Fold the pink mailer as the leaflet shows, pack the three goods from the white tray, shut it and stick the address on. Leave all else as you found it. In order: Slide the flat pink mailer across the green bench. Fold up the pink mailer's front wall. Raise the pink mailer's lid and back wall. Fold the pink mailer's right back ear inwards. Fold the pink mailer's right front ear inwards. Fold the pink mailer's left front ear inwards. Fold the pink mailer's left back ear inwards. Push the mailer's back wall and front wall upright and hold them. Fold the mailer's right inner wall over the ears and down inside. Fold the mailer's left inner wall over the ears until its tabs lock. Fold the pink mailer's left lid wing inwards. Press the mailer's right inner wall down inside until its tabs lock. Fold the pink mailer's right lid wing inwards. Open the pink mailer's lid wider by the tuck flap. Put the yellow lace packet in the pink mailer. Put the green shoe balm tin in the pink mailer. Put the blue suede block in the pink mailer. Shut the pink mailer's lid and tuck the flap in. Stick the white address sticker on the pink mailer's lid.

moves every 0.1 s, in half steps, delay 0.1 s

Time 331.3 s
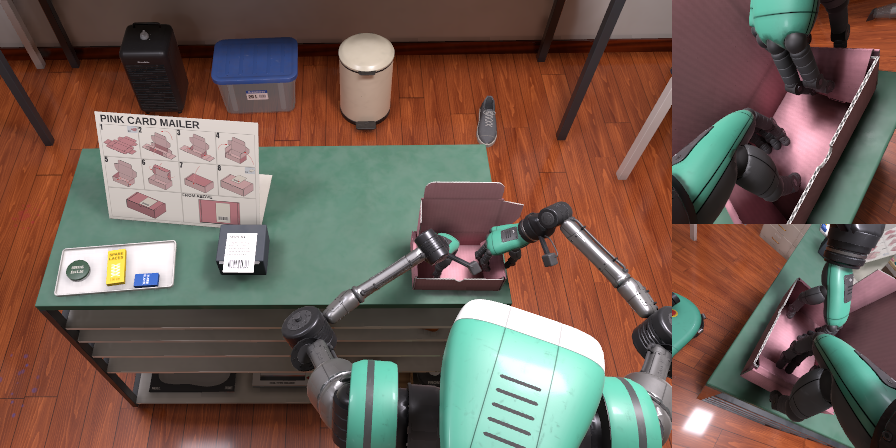C557 R591835436511599499401511507031t515527623i524572626m506573625r490541563l479540557e654789368 L557841439495599491448490415040t515481624i521427626m504424626r488424621l473422609e476805378

R499512510499494478500 Li502484500
R499506506499496488500t500503499i500496499
R502504504t500495501i500499501m500499501r500500502l500500502 L498528498i502484500m500500501
Rm500500501
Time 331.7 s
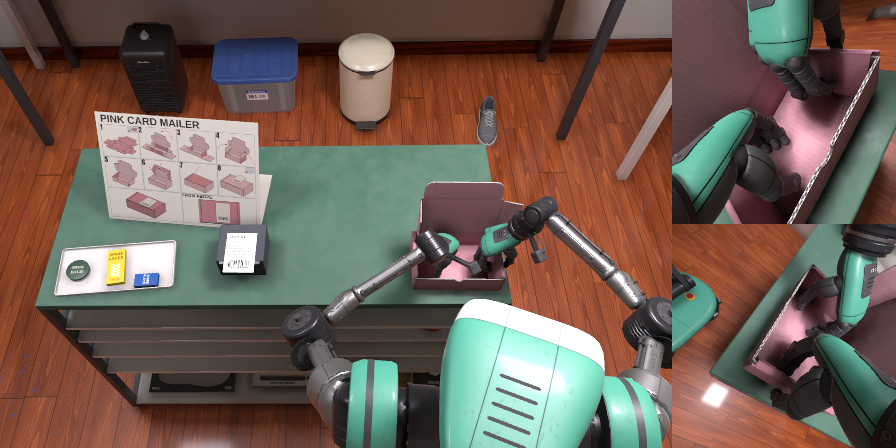C557 R591837437524597499403524503025t515530623i524570625m506570624r490541562l479540556e650787372 L557841439495599491448490415040t515481624i521427625m503425625r488424621l473422609e476805378

Rt500500501i500502500m500502500r500500504l500499503 Li501484501
Rm500502500
Rt500505500m500501500 Lm501500501
Rt500504500
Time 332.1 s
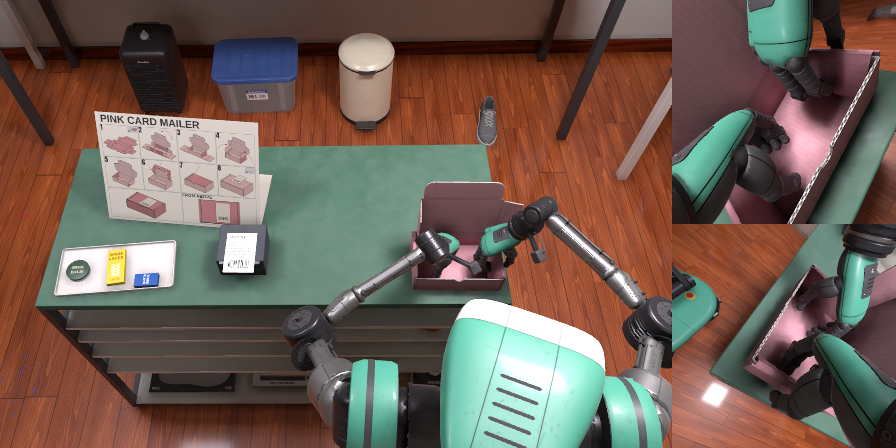C557 R591837437524597499403524503029t515529624i524572625m507572625r490540566l478539559e650787372 L557841439495599491448490415042t515481624i521424625m503425626r488424621l473422609e476805378

Rt500503500
Rt500503500i500501500
Rt500503500 Lm500499500
Li500487501
Rt500503500
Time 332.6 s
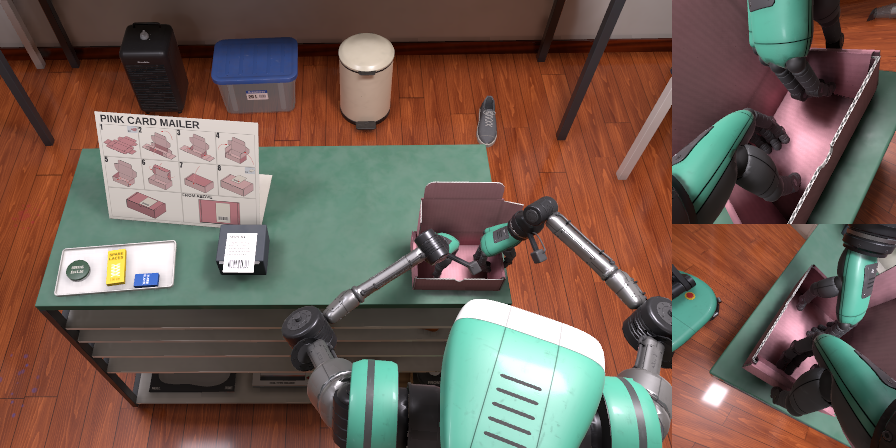C557 R591837437524597499403524503024t515533624i524573625m507572625r490540566l478539559e650787372 L557841439495599491448490415042t515481624i521424625m504425626r488424621l473422609e476805378

Li500488501
Rt499501500
Rt500509497i499495500m500495499r500500499l501501499
Rt502520492i499490498m499489497r500500497l501501498
Rt504528487i499485497m499485495l501500497 Li501489501
Rt503525488r500500497l501500497
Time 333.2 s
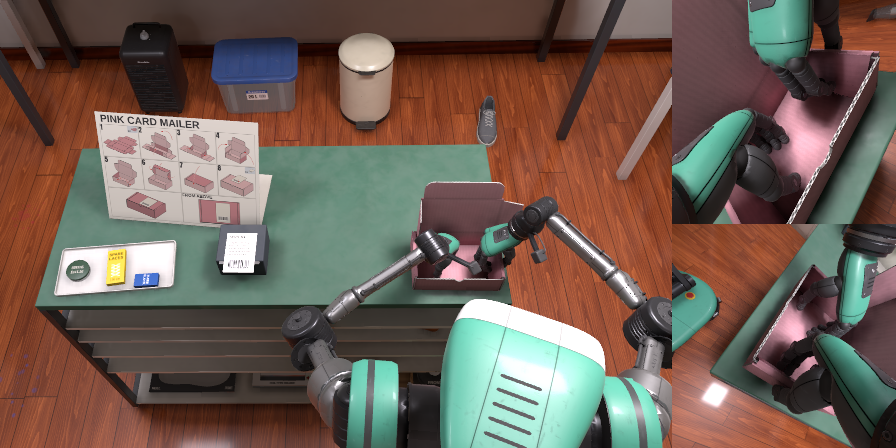C557 R591837437524597499403524503017t515538623i523569625m506569625r490541565l479539558e650787372 L557841439495599491448490415042t515481624i521424625m504425626r488424621l473422609e476806378

Rt503524489i499492498m500491497r500500497
Rr500500497l500500498
Ri499493498r500500497l500500498 Lm500499499
Rt503524489m500492498r500500497l500500498
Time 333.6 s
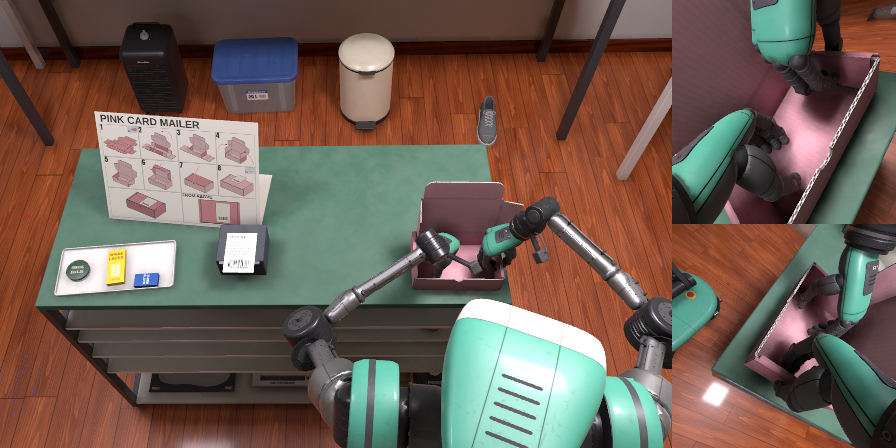C557 R592837437524597499403524503006t516542622i523562624m506562623r490540562l479539555e650787372 L558841439495599491449490415041t515481624i521424625m504425626r488424621l473422609e476806378

Rt503525488i499492498m500492497l500501498
Rr500501497l500501498 Li502489501m500501500
hold
Rl500501499 Lm500501501
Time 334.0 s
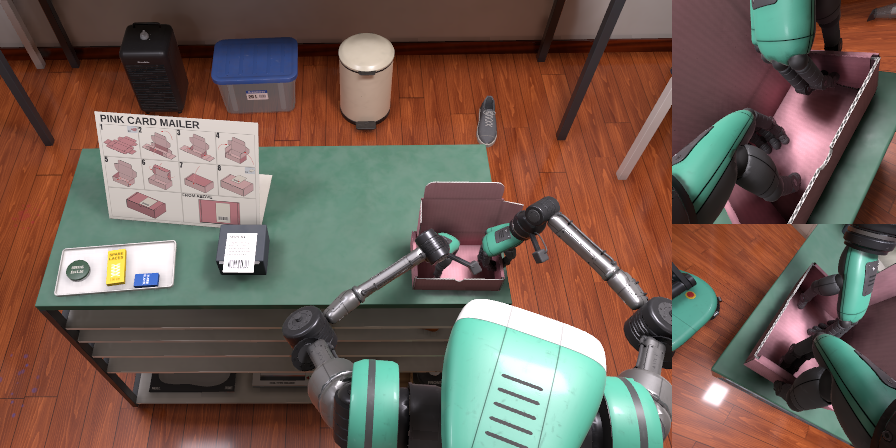C557 R592837437524597499403524503005t516542623i523562624m507562623r490541558l479540553e650787372 L557841439495599491449490415042t515481624i521424625m504424625r488424621l473422609e476806378

R494502503500500502500t502521490i500494498m499493497r499501499l500501499
R498504504500500514500t501516494i500497499m499496499
R502506502499500528500t500512496i500499500m499498500l500501499
R506508503500498534500t500510497i500501500m500499500r500501499e523518476
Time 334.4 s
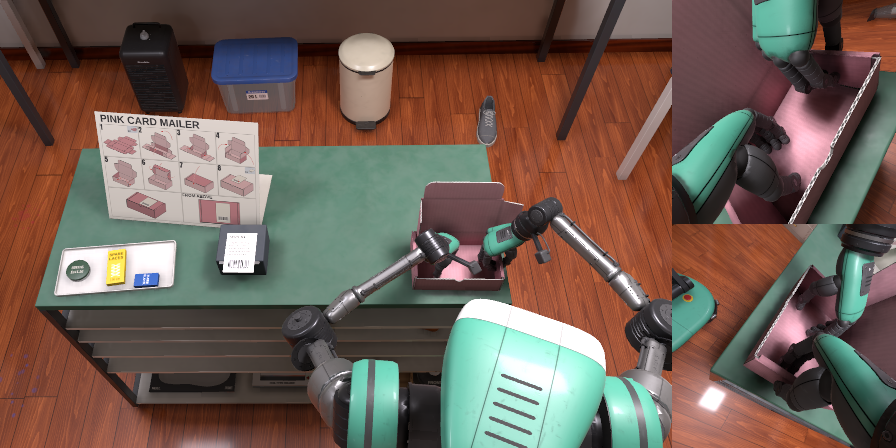C557 R592837437519598500402519504006t516542623i523562624m506562624r490542557l478541551e651787371 L557841439495599491449490415041t515481624i521424625m504425626r488424621l473422609e476806378

R507512505500498534500t500507497i500501500m501500500e519518476
R504518504499500522500t500506498i500501500r500501499
R500522504t500504499 Li501490501
R500528504t499503499i500501500m499500500
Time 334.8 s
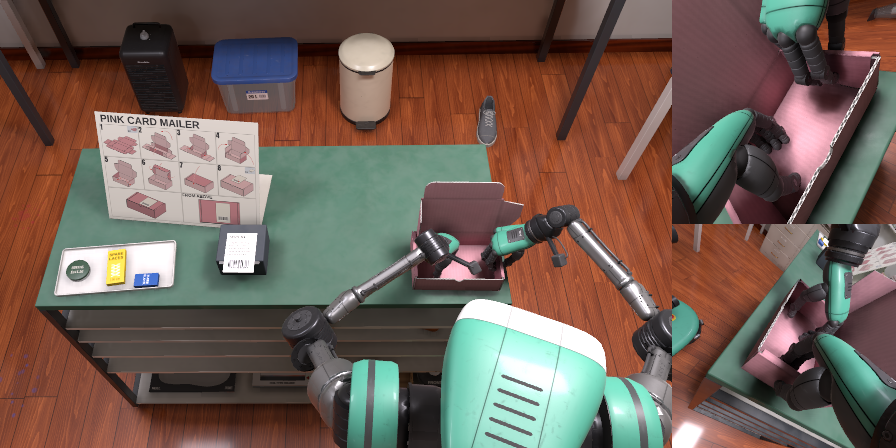C557 R592837437500600501400500503007t515542623i523564624m507563624r490543556l478542551e654790367 L557841439495599491449490415042t515481624i521424625m504425626r488424621l473422609e476805378

R500532502
R502536502t501505498 Li501492501
R504542502r500500502
R504548502t500505498 Li501493501
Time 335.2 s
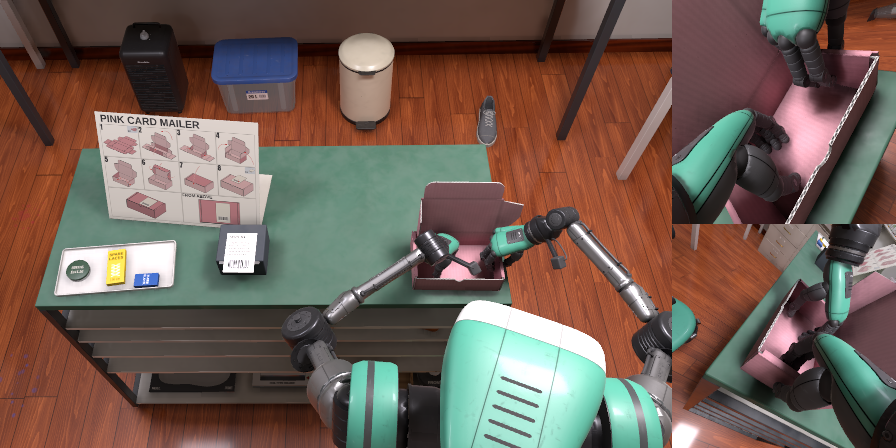C557 R592838438499600503400499503010t516539624i523565624m506563624r490543554l478542550e654791366 L557841438495600491449490415042t515481624i521423625m504425626r488424621l473422609e476805378

R506552501l501499501 Li501494501
R506554501r500500503
Li501496501
hold
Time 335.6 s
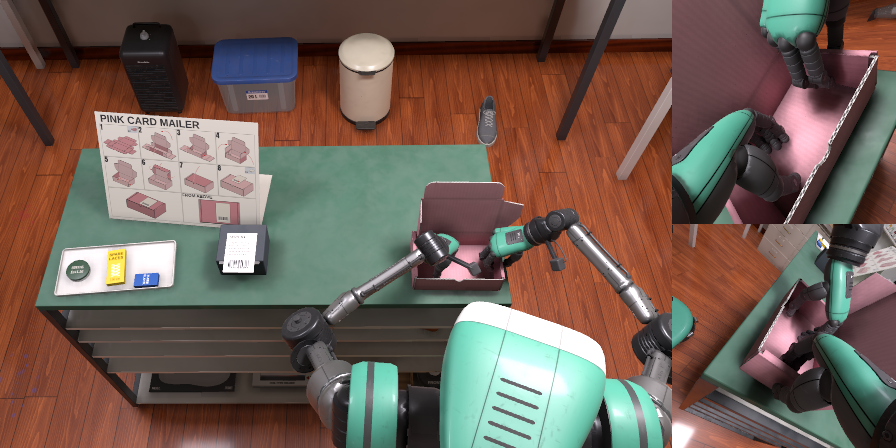C557 R591838438499600505400499503012t516537624i523565624m506563624r490543553l478541551e654792366 L557841438495600491449490415043t515481624i521422626m504425626r488424621l473422609e476805378

Rt500507498l500500501 Li501497501
Rr500500504
Ri500501500 Li500498501
hold
Li500499501
Rm500501500 Li501499501
hold
Li501500500
R508550499
R510544499
R510542499 Li501501501
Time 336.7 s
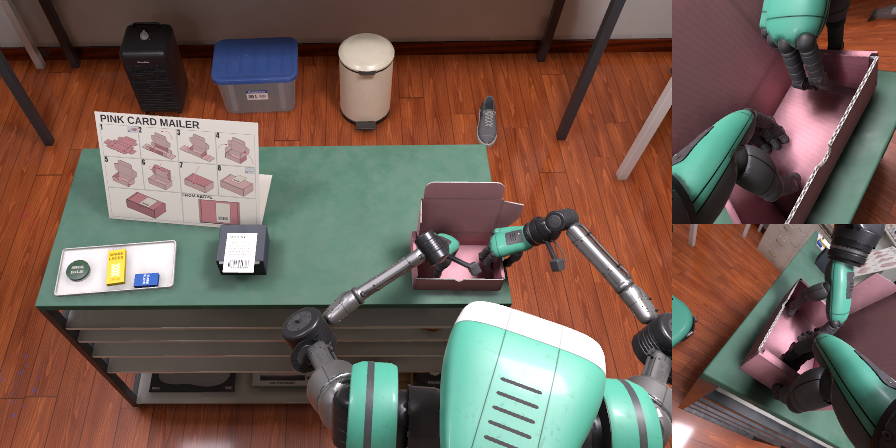C557 R591838438499600505400499503013t516537624i523566624m506564624r490543553l478541552e655792366 L557841438495600492449490415042t515481624i521423625m504425626r488424621l473422609e476805378

R508540501 Li501501501
Li501501501
hold
hold
Li501502500
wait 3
Li500503501
Lm500499500
hold
hold
